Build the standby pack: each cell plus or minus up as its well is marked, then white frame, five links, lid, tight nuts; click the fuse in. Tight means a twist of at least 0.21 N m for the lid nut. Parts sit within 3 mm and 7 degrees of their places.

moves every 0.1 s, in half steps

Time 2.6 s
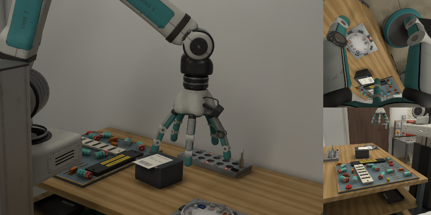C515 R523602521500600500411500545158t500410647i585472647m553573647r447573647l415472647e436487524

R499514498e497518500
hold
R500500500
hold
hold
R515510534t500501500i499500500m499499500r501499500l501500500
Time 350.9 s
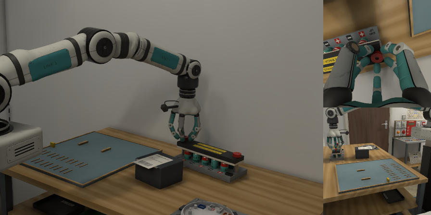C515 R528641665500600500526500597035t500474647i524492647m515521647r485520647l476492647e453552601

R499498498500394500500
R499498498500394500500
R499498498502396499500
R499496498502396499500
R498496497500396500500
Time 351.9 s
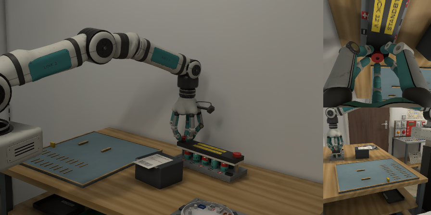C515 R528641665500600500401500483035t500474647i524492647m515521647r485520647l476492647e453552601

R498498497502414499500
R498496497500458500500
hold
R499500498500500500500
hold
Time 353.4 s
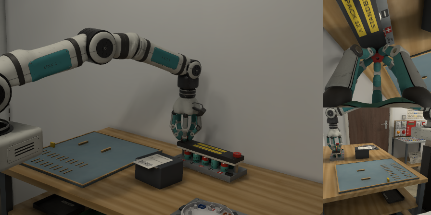C515 R528641665500600500413500549022t500481647i518494647m512516647r489516646l482495646e453552601

R497498500500606500500t500510495l513503493
R497498500500606500500
R497498500500606500500
R497498500500604500500
R497498500500604500500
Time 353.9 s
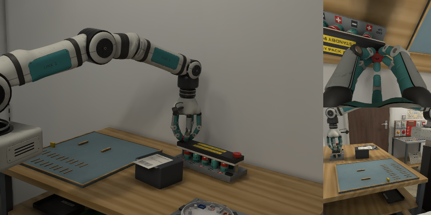C515 R528641665499600500495500600022t500481647i518494647m512515647r489515646l482494646e453552601

R497498500500606500500
R497498500499606498500
R497498500499604498500
R497498500502604499500
R497498500502606499500
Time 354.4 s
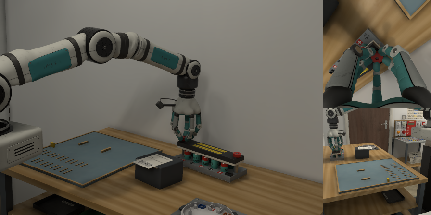C515 R528641665500600500581500558022t500481647i518494647m512515647r488515646l482494647e453552601

R499498498500606500500
R499498498500606500500
R499498498500606500500m489488491r510489493l514503492
R499498498502604499500
R499498498502604499500
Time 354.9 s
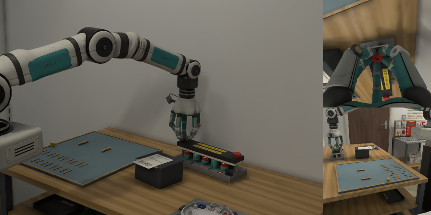C515 R528641665500600500593500463022t500481647i518494647m511516647r488515647l482494646e453551601

R499498498500606500500
R499498498500606500500
R499498498500606500500
R499498498500606500500
R499498498500604500500
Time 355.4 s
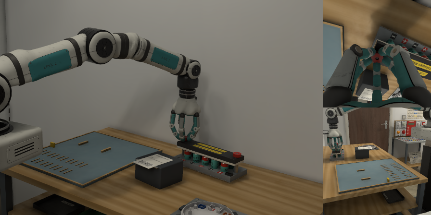C515 R528641665500600500519500402022t500481647i518494647m511516647r488515647l482494646e453552601

R499498498500604500500
R499498498500606500500
R499498498500604500500
R499498498500570500500
hold
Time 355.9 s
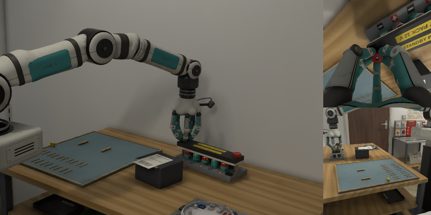C515 R528641665499600500442500419022t500481647i518494647m511516647r488515647l482494646e453552601

R497498500502504499500t500511495i486504493m490487492r511490493
hold
R499498498500500500500
hold
hold
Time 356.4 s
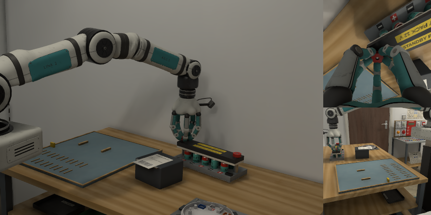C515 R528641665500600500442500419022t500481647i518494647m511516647r488516647l482494646e453552601

R499498498500496500500t500509495i487503493m491489492r509491493l512503494
R499498498500492500500t500504499i495501498m496495498r504496498l505501498
R499498498500490500500t500499500i501500500m501500500r500501500l499500500
R498498497500484500500m501500500
R498498497500450500500m501500500r500501500
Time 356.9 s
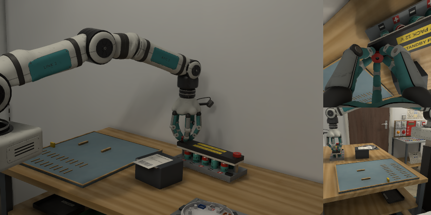C515 R528641665500600500453500412026t500480647i520494648m512517648r487517647l481493647e453552601

R499498498502414499500t500499500i500499500m501500500l499500500
R499498498502398499500t500498500i502499500m501502500r499502500l498499500
R498498497500396500500t500494499i506497499m504505499r497505499l494498499
R499498498500396500500t500495499i505498499l494498499
R499498498500394500500m502502499r499502500l496499500
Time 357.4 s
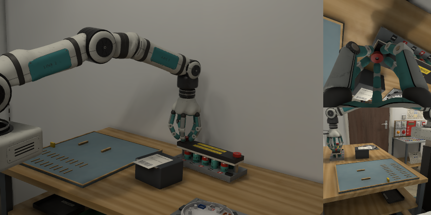C515 R528641665500600500546500411036t500475646i524492647m515521647r485521646l476492646e453552601

R499498498500394500500i501500500l499500501
R498498497500396500500
R498498497500396500500
R499498498500394500500
R499498498500394500500
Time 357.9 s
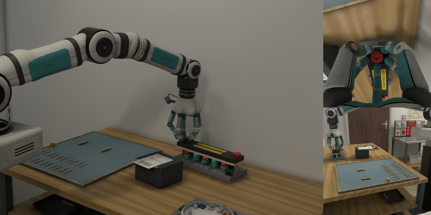C515 R528641665500600500600500491036t500474646i525492647m516521647r485521647l475492647e453552601

R497498500500396500500
R497498500500396500500
R499498498500394500500
R498498497500394500500
R498498497500396500500
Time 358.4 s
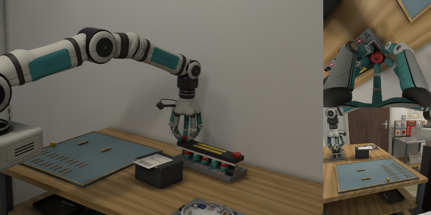C515 R528641665500600500561500579036t500474646i525492647m516521647r485521647l475492647e453552601

R499496498500396500500
R499498498500394500500
R499498498500394500500
R498498497500396500500
R498498497500396500500
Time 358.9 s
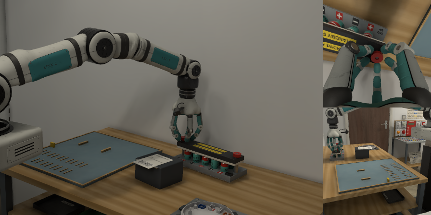C515 R528641665500600500467500594036t500474646i525492647m516521647r485521647l475492647e453552601

R499496498500394500500
R499498498502394499500
R497498500502396499500
R498496497500396500500
R499498498500394500500
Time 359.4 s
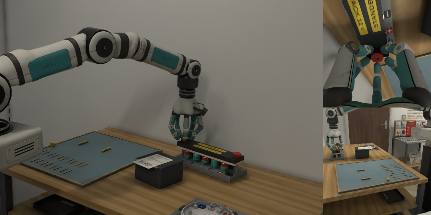C515 R528641665500600500403500523036t500474646i525492647m516521647r485521647l475492647e453552601

R499498498500394500500
R499498498500396500500
R498498497502416499500
R498498497502456499500
hold
